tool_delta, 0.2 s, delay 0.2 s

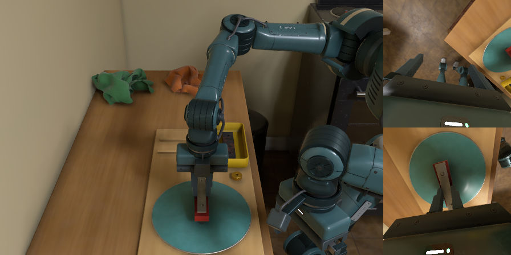R 19 662 707, -1 100 0, 100 1 -1, 19. L 181 559 448, 0 100 0, -44 0 90, 110. Base. Camera 752, 0 57 82, 100 1 0

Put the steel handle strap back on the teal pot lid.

R500500509500500500494 B500500500
